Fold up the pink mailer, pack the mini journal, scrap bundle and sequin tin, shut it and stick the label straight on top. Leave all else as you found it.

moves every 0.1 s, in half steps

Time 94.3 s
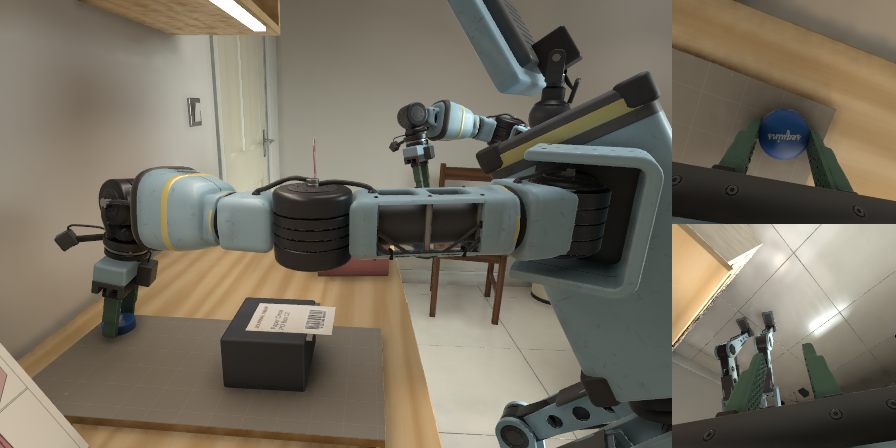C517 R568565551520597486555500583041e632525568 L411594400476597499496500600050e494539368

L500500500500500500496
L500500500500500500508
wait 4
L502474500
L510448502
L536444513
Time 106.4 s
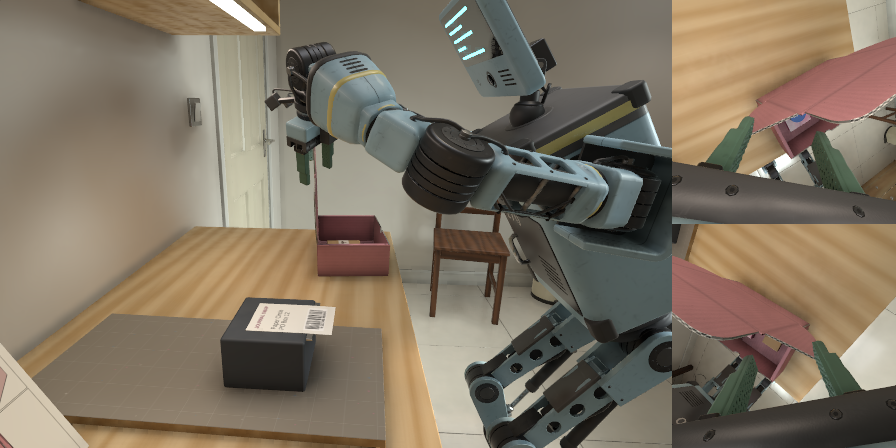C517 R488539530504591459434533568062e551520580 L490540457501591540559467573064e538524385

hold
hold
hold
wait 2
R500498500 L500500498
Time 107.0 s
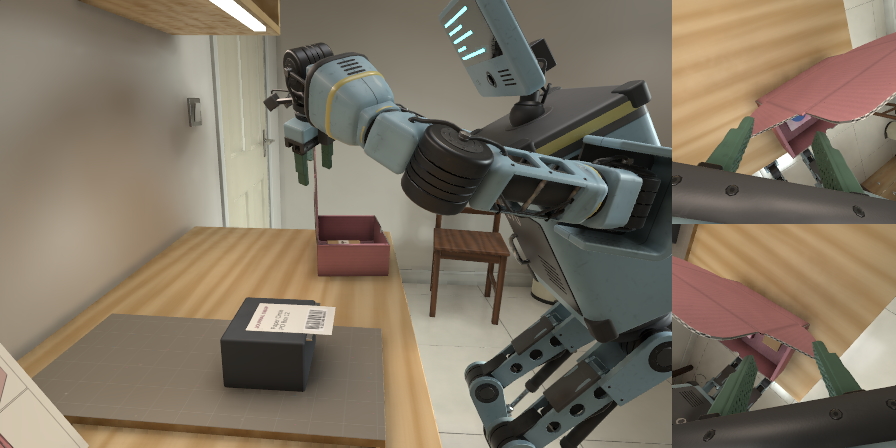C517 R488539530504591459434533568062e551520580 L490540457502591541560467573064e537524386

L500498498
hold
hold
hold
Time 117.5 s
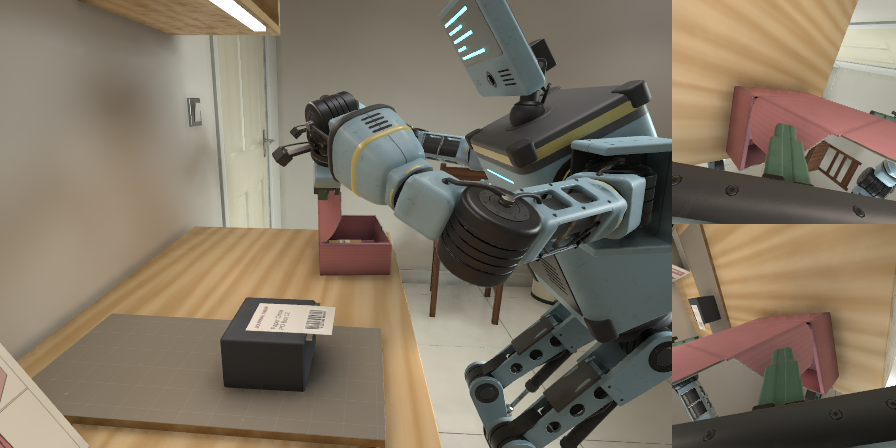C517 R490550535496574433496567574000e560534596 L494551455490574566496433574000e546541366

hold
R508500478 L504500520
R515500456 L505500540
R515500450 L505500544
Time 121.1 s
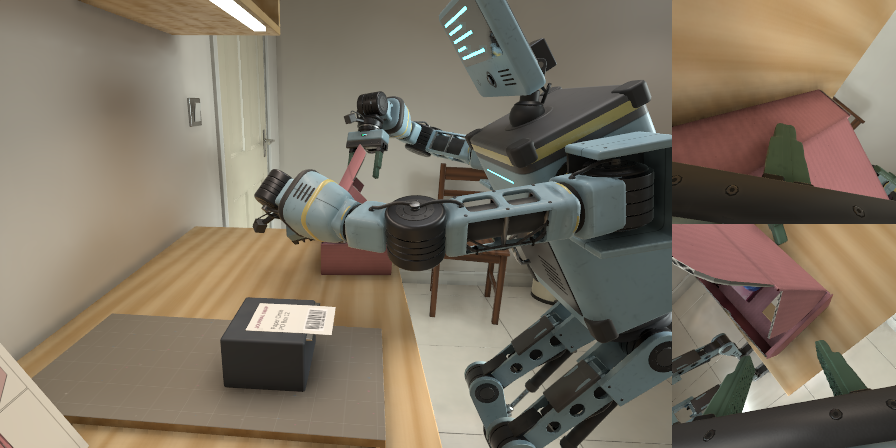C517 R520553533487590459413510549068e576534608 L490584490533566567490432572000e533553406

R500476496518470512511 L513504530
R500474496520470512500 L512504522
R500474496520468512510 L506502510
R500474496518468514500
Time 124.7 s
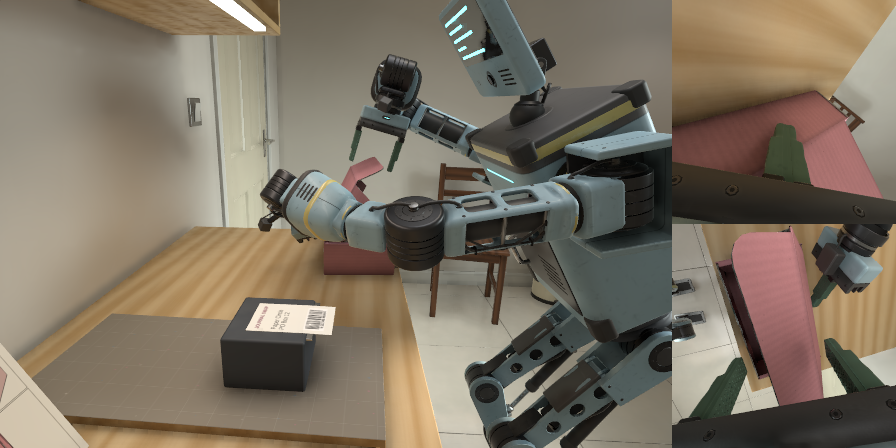C517 R521537497476597500403476499086e550508570 L492584493533566567490432572000e533554408

R492446500500500488500e510462482 L500500500
R498480500
hold
hold
R498502500500500500500
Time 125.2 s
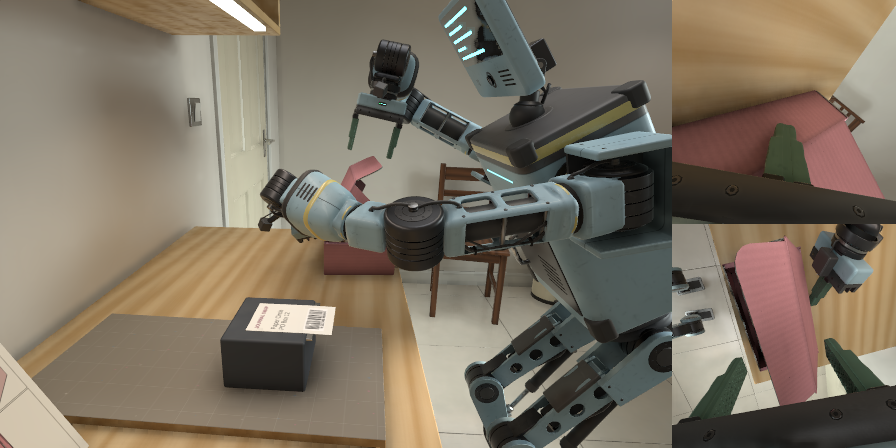C517 R520532497479598500402479499086e551503567 L492584493533566567490432572000e533554408

hold
R476500500500500496495
R434500499500500490500
R430512499500500488500
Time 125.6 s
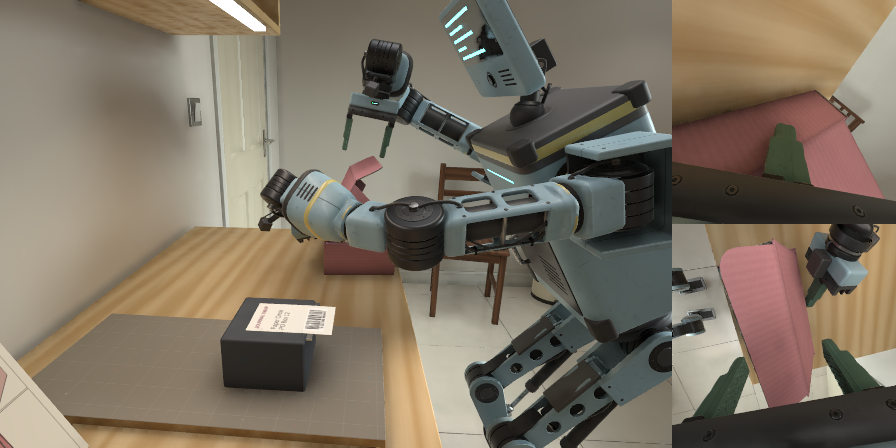C517 R514532497483598500402483499081e549504564 L492584493533566567490432572000e533554408

R468532499
R512544500500500498500
R538546503
R546548503e505514530
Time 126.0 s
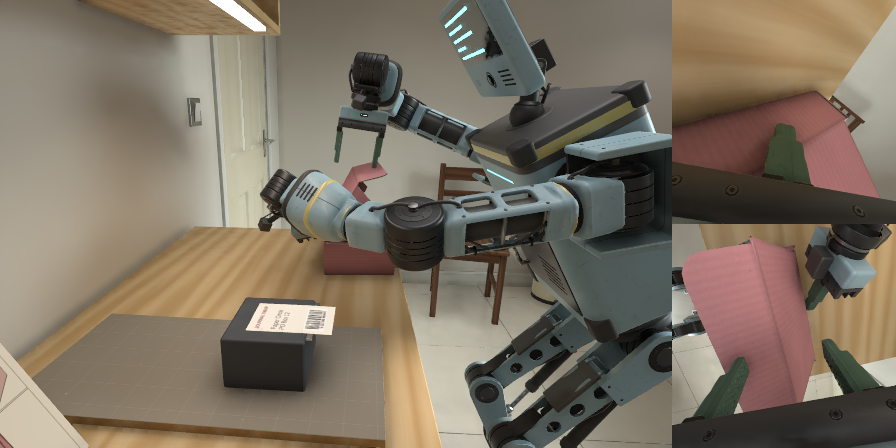C517 R513540496486599500401486499081e548509565 L492584493533566567490432572000e533554408

R544548501
R540550501
R536556501
R528558501500500500493
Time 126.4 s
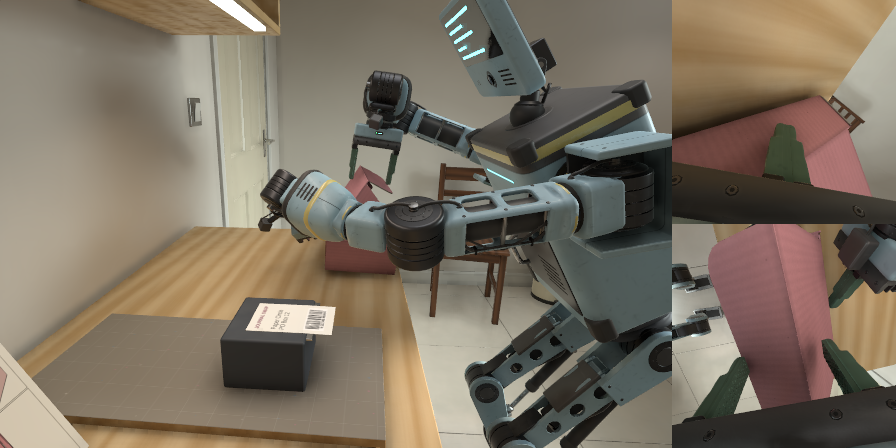C517 R522550497486599500401486500081e548513570 L492584493533566567490432572000e533554408

R522556500
R512554500500500504488
R496552500502500516500
R486554502502498520490
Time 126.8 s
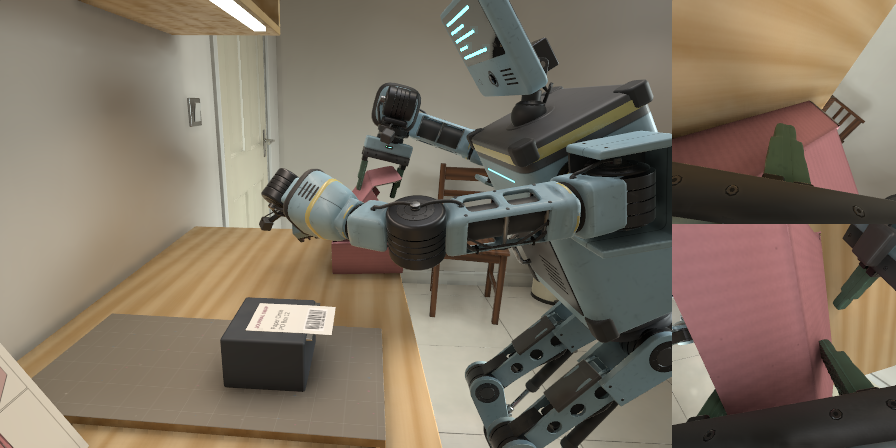C517 R524557497474596499404474500075e548516573 L492584493533566567490432572000e533554408

R484548502502498522490e502508508
R490538502502498522490e500508502
R496532502502498522490e498510500
R502536500502498518490e496512500
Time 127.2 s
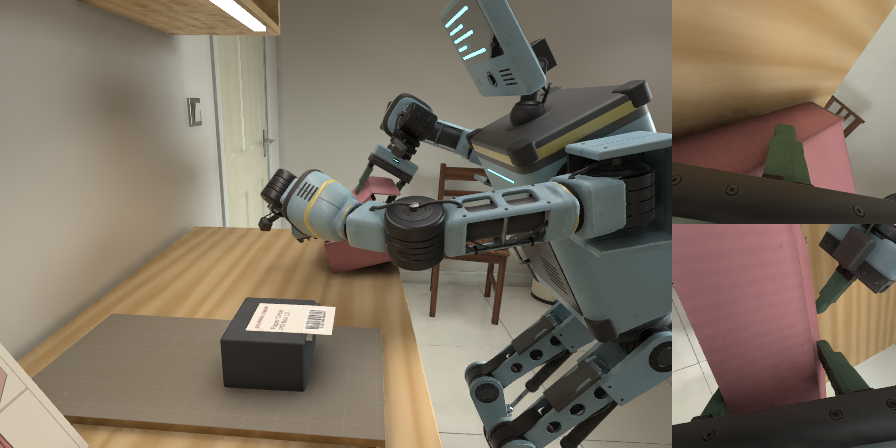C517 R522561497449586499414449501069e549516574 L492584493533566567490432572000e533554408

R508544500502498510490
R512550502502498502490
R516552502502498492490
R512548502502498486500
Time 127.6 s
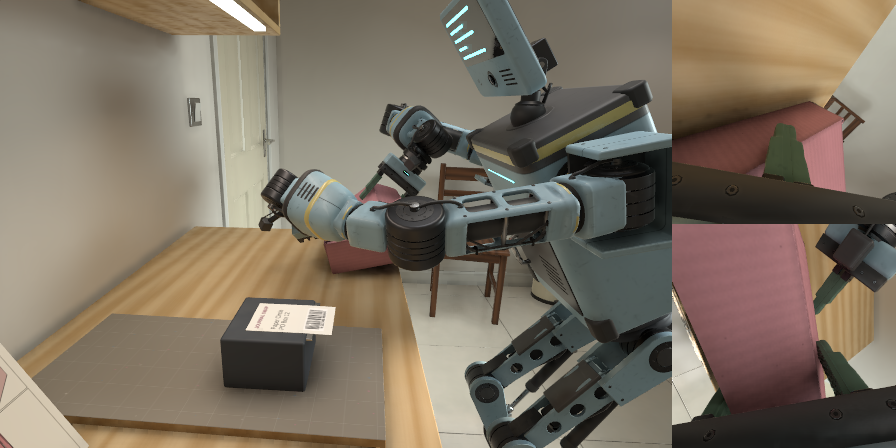C517 R524566496436577499423436501070e548517573 L492584493533566567490432572000e533554408

R506542502
hold
hold
hold
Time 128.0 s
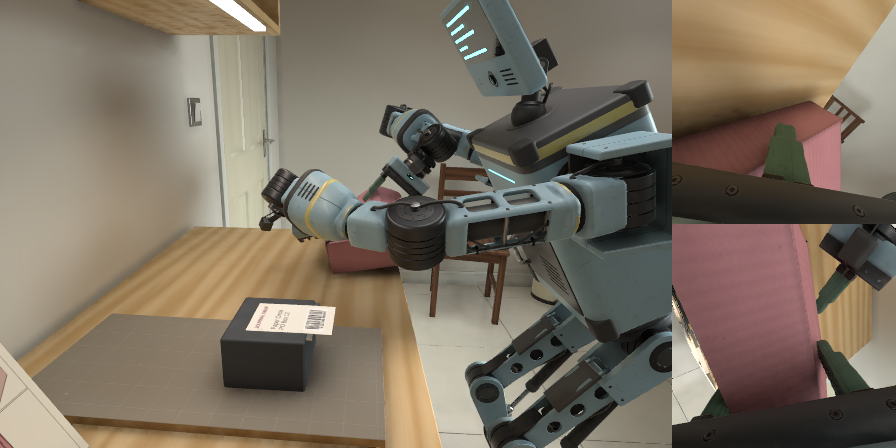C517 R525567496435576499424435501070e548518573 L492584493533566567490432572000e533554408

R496524502502498484500
R498516502500500490500
R498508502500500492500
R500504502500500494500
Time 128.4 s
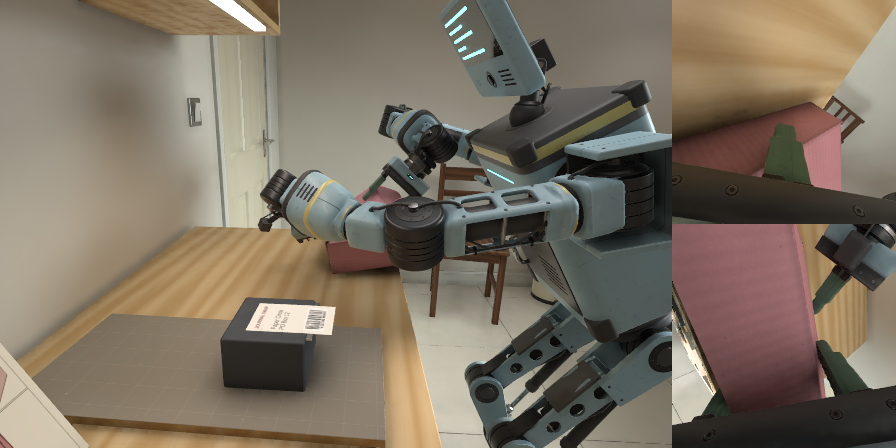C517 R525566496432573499427432501068e548518572 L492584493533566567490432572000e533554408

R502504502
R502506502500500490490
R500508502500500490490
R498508502502500488522
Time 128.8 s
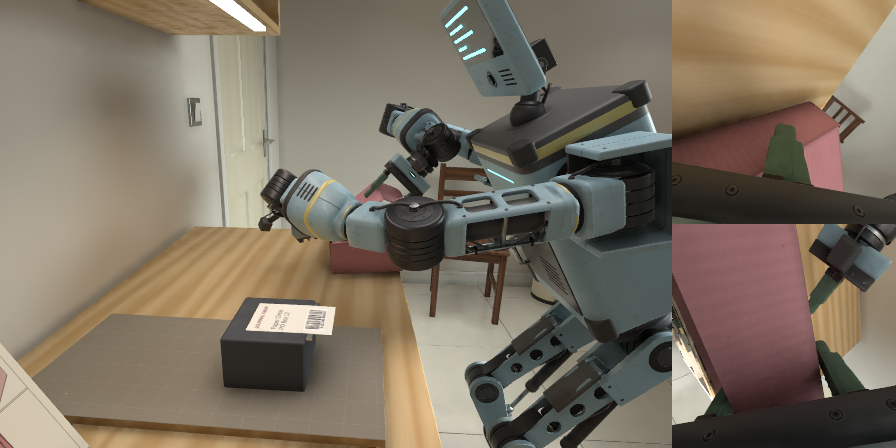C517 R525565496430572499428430501066e548517572 L492584493533566567490432572000e533554408

R498506502
R498494502500500488527
R506474502500502480500
R512456504503504468500
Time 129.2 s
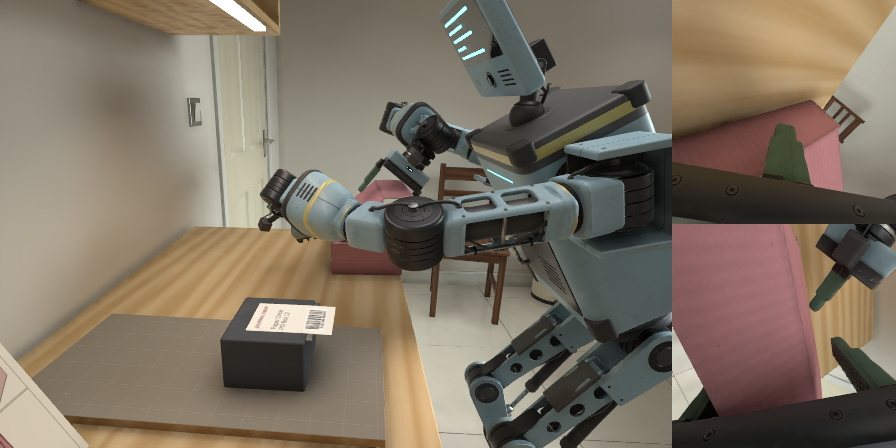C517 R526562497440580500420440501099e549516573 L492584493533566567490432572000e533554408

R510440502501504462500
R506430500501502462494e512466500
R500418500501500464500e512462494
R496408500499500466488e508464486
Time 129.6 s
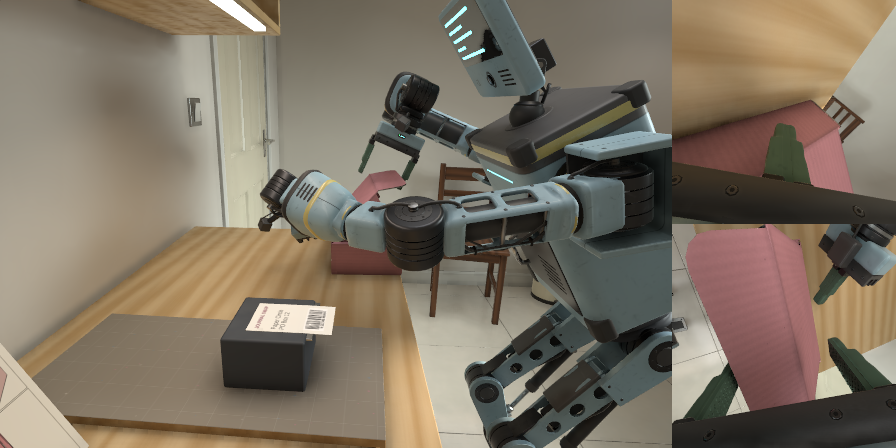C517 R527546497464593501407464502087e551508573 L492584493533566567490432572000e533554408

R490402500499500470500e504466478
R488408500501500474500e505464472
R492444500500500484500
hold
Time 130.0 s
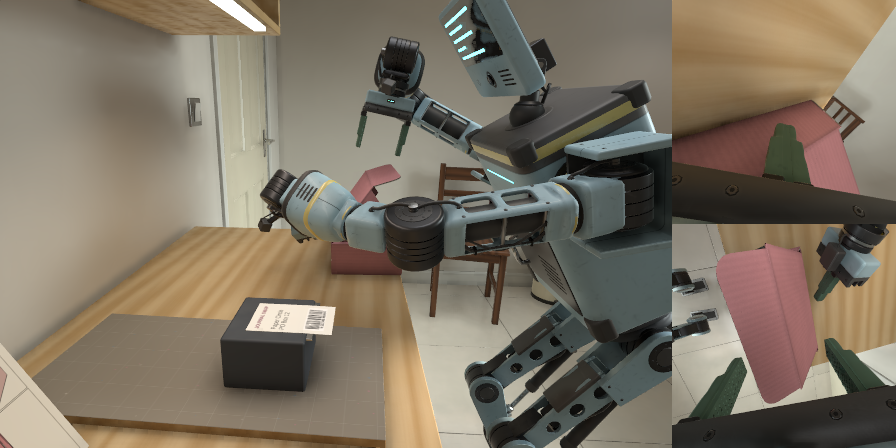C517 R525530497480598500402480502086e552502569 L492584493533566567490432572000e533554408

hold
hold
hold
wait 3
R500502500
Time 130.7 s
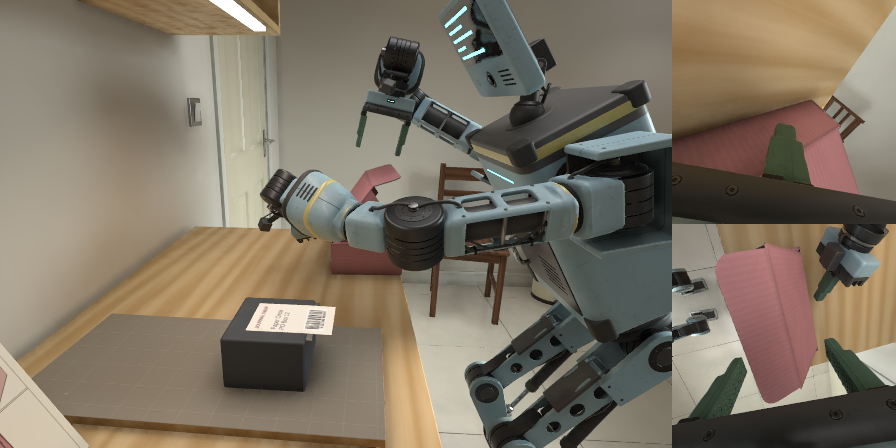C517 R525530497479598500402479502086e552502569 L492584493533566567490432572000e533554408

hold
hold
hold
R474524499500498492491 L512500500500502500500
R454548497500496486500 L524500502500504500500
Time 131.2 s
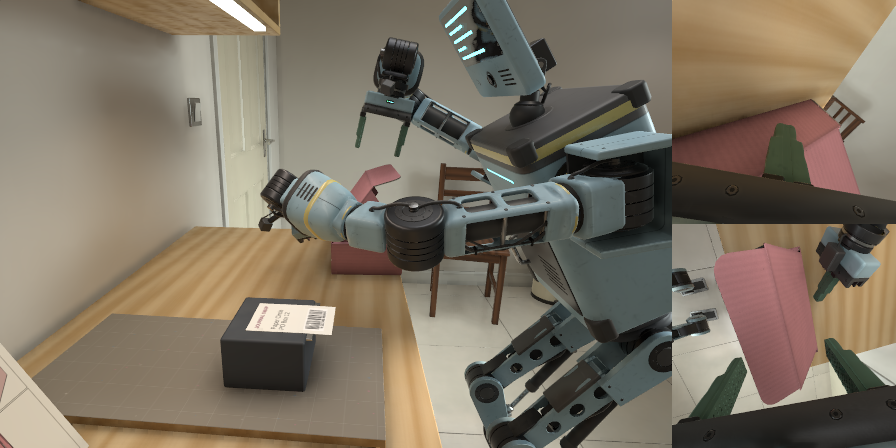C517 R524532497481598500402481501082e551503568 L493584493533566567491432572000e533554408

R466556497 L522502502500504500500
R496550498500500496500 L518500500
R522544500 L512498500
R536546501
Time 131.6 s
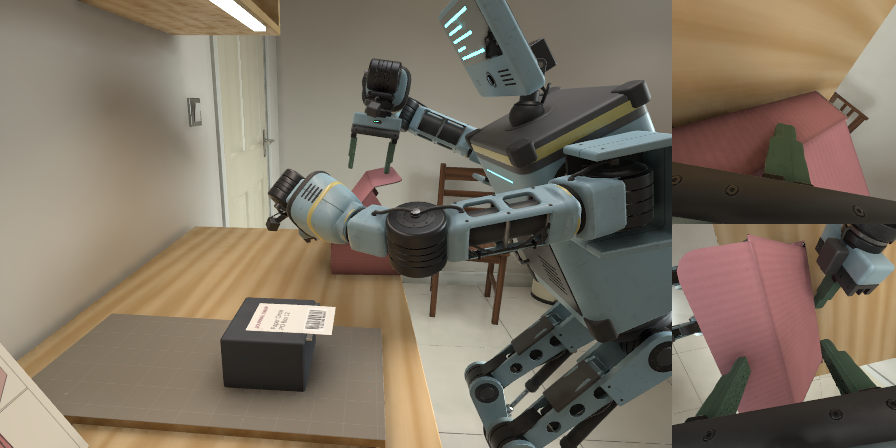C517 R520542497486599500401486501077e548510568 L496584494534566567492432572000e534555405

R536548501
R532550501e502516518
R528550501
R526546501
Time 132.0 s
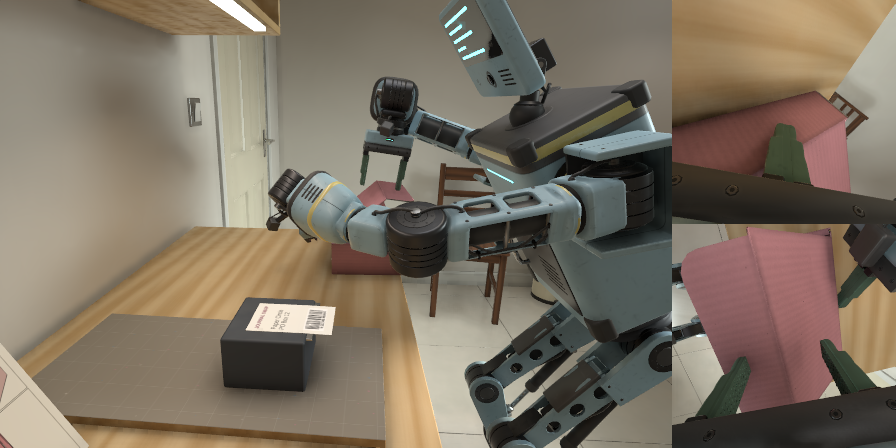C517 R528554497486599500401486501077e548514572 L497584494534566567492432572000e534555405

R516530500
hold
hold
hold
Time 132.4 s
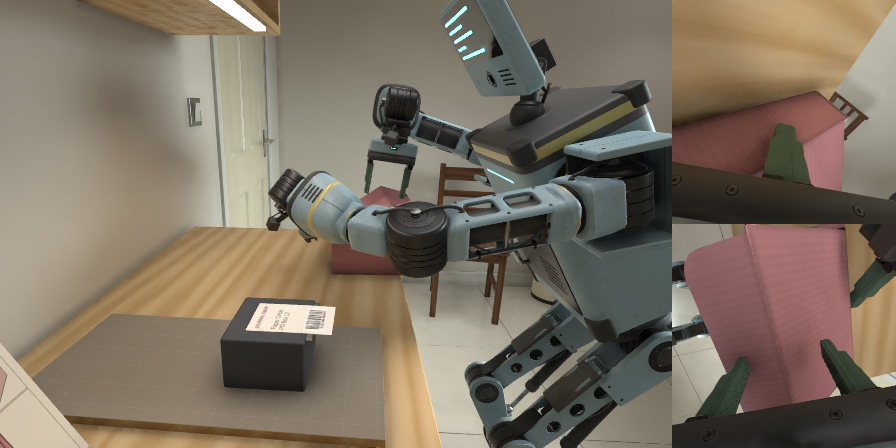C517 R530557497486599500401486501077e548516572 L497584494534566567492432572000e534555405

R492516496500500506490
R488530494500500514481
R486530494500500522500
R484520498499500530493
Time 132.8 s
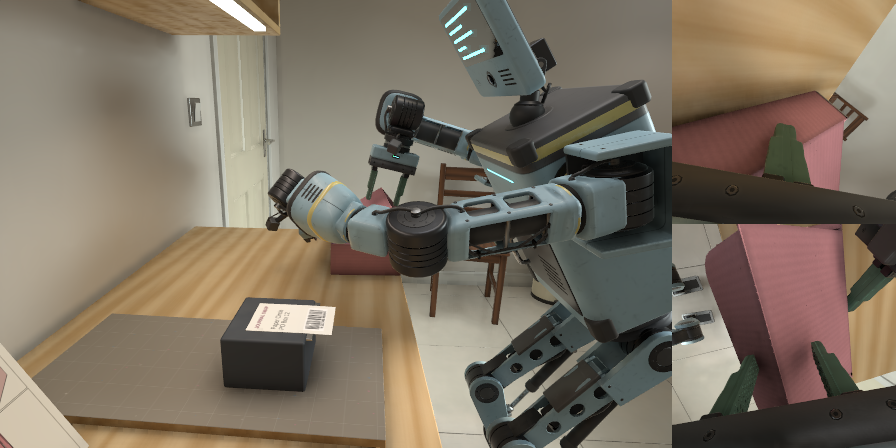C517 R529562496478598500402478501059e548517572 L496584494534566567492431572000e534555405

R486514500499500536500
R486512500499500536493
R488514500499500536500e502494498
R492516500501500534500e500492496
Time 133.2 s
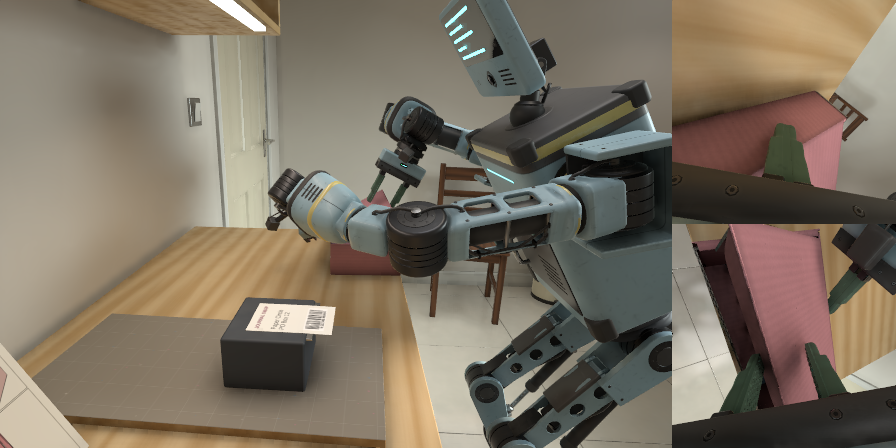C517 R527564496455589500411455501046e548516573 L496584494534566567492431572000e534555405

R500522500499500526500
R508526500500500516500
R510528500500500510500
R512528500
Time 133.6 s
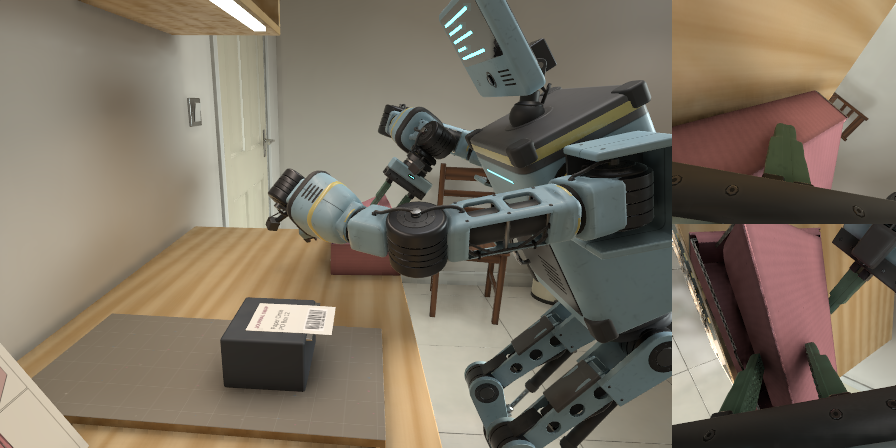C517 R529569496443582500418443501047e547517571 L496584494534566567492431572000e534555405

R506520500500500502497
R502510500500500500508
hold
hold
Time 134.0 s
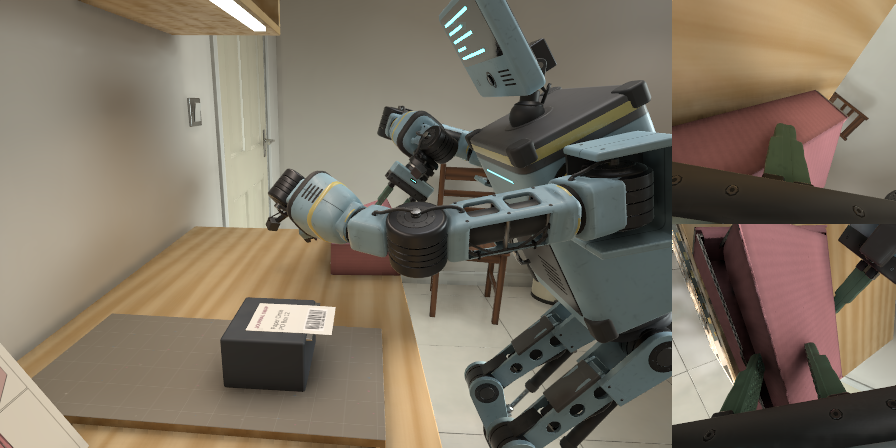C517 R530571496442582500418442501046e547519571 L497584494534566567492431572000e534555405

hold
hold
R500500500 L500500500
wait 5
R498502500
hold
hold
R504502498500500486506
R512504498501498472521
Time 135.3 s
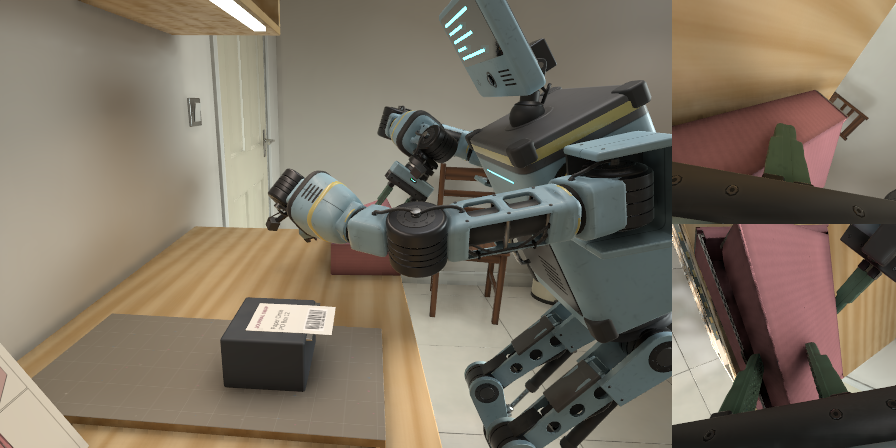C517 R530571496446584501416446501052e547519571 L496584494534566567492432572000e534555405

R518506498499498470500
R522508498499500472520
R528510499500500478500
R526516499500500484500
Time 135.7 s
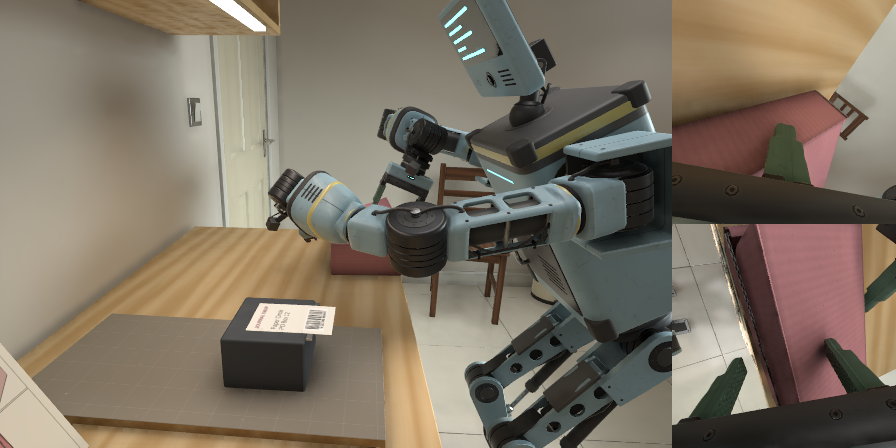C517 R535573495463593500407463500086e547520572 L497584494534566567492432572000e534555405

R522528500500500492500
R516538500500500500500
R510538500500500504500
R506532500
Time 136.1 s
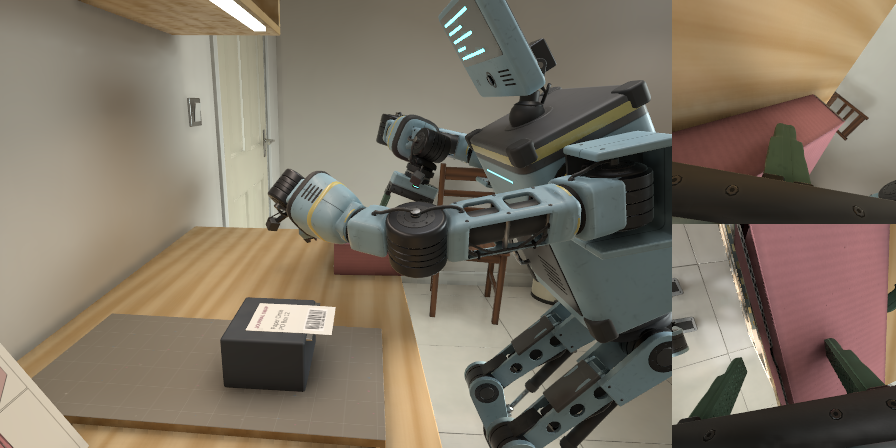C517 R538579495464593500407464501086e546524572 L497584494534566567492432572000e534555405

R504528500
R502522500500500500500
R502512500
hold
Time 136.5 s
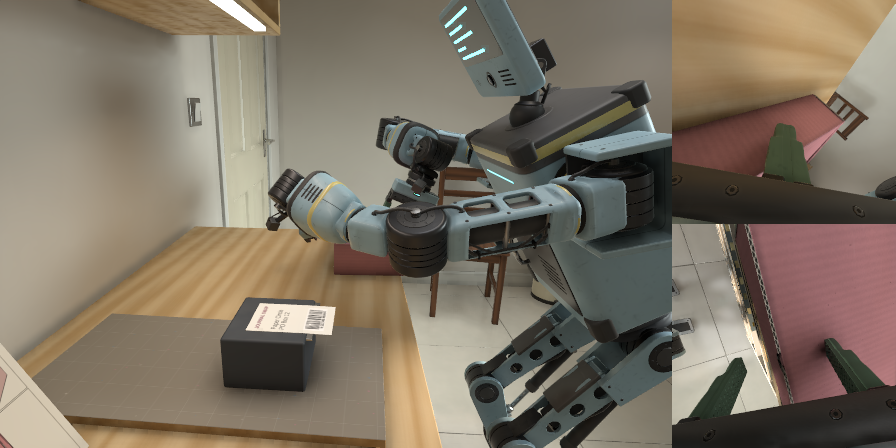C517 R538583495463593500407463501086e545526571 L497584494534566567492432572000e534555405

R502506500
hold
R500504500 L496498498
R488500500 L478486492
R474494501e504494506 L458470483
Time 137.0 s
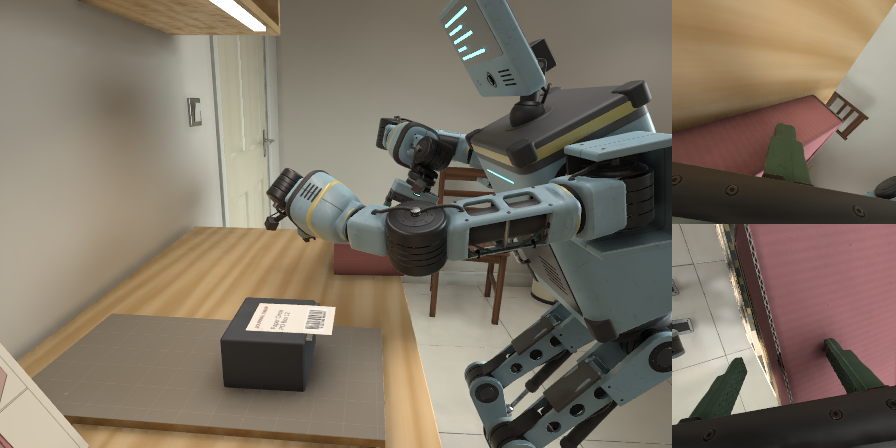C517 R538583495463593500407463500086e545526571 L495583493534566567492432572000e534554406

R460494501e504494508 L455458473
R454496501e504496506 L461454465
R456498499 L467450459
R460498499 L473450461
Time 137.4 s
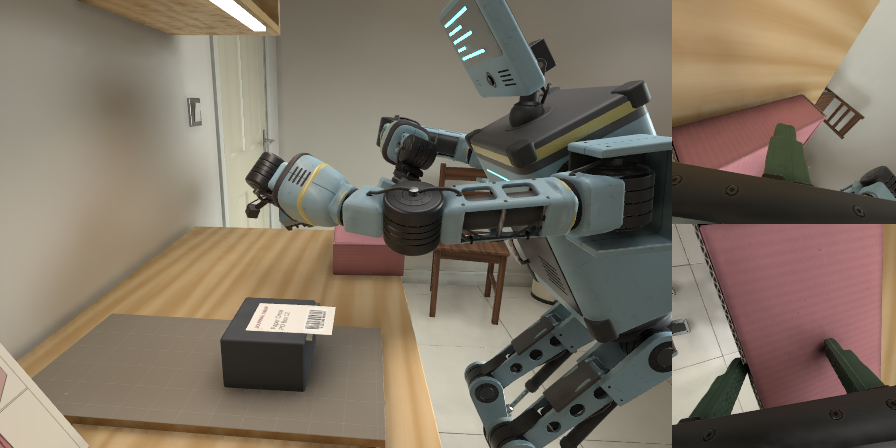C517 R530582496464593500407464500086e546526572 L487575487534566566492432573000e532547409

R462498499 L484466476
R464500501
R478500502
R492500500
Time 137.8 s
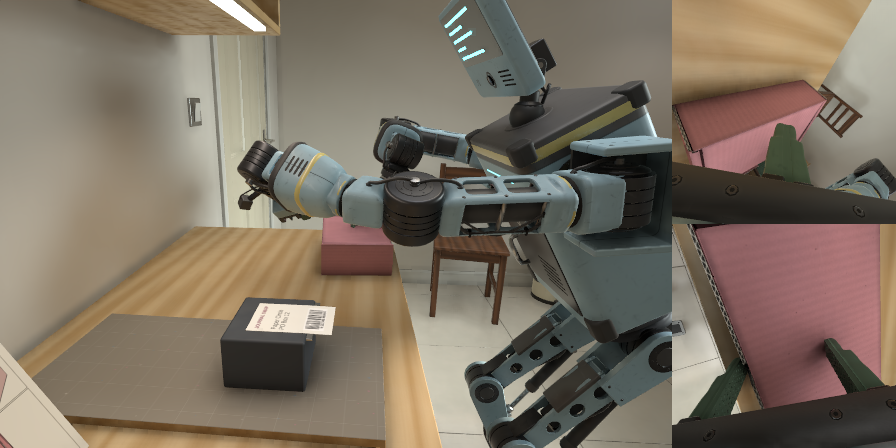C517 R522582496464593500407464501086e546527573 L484569483534566566492432573000e532544410

hold
hold
hold
R508476500
R514450500
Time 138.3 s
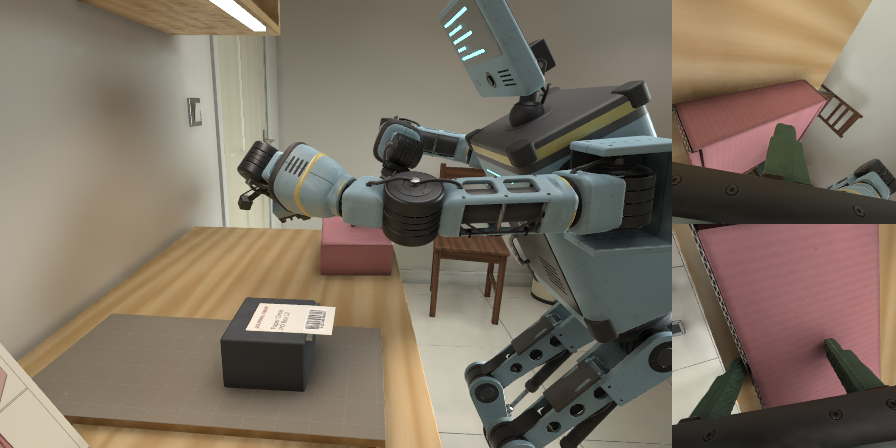C517 R522580496464593500407464500086e546526573 L484569483534567566492432573000e532544410

R510432500
R504430500
R500454500
R500484500
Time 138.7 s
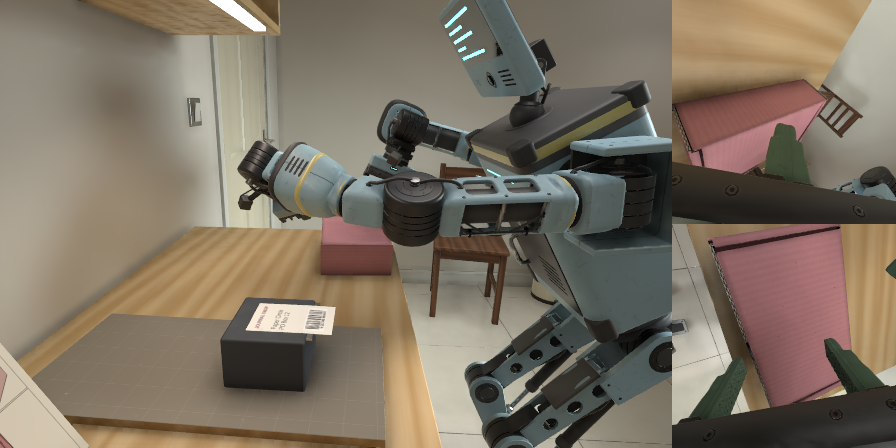C517 R524567496464593500407464501086e547519573 L484569483534567566492432573000e532544410

hold
hold
R500500500 B496500502
B485501510
